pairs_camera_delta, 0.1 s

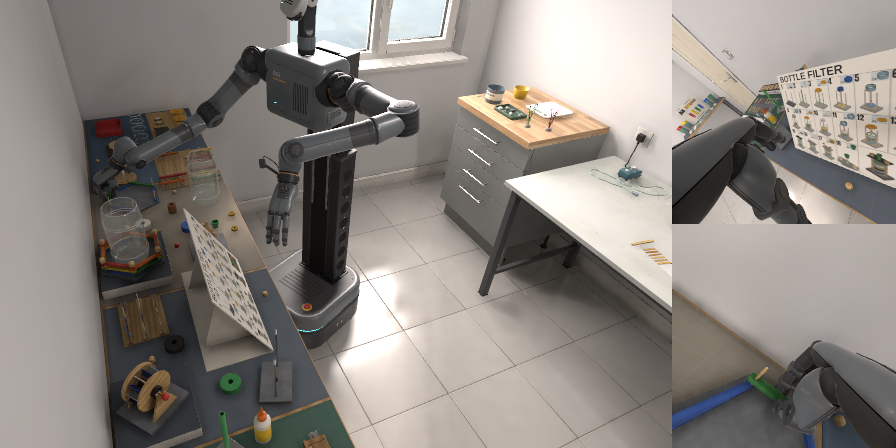R -898 -104 1889, -5 79 60, -93 19 -33, 4, tips 16 33 123, 24 54 125, 6 54 124, -14 42 57. L -170 11 1408, -5 79 61, 16 -59 79, 96, tips 17 13 122, 29 -106 123, 6 -107 125, -18 -107 121. Base. Camera 1143, 6 -79 -61

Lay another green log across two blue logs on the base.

R: position x=+1 y=+2 z=+2 rotation rx=+0.0 ry=-0.1 rz=+0.0 grip=-4 thumb thumb_x=+5 thumb_y=+34 thumb_z=-16 index index_x=-2 index_y=-20 index_z=-9 middle middle_x=+0 middle_y=-15 middle_z=-8 ring ring_x=+0 ring_y=-1 ring_z=+0 | L: position x=+0 y=+0 z=+0 | base forward=+0 left=+0 turn_left=+0.0
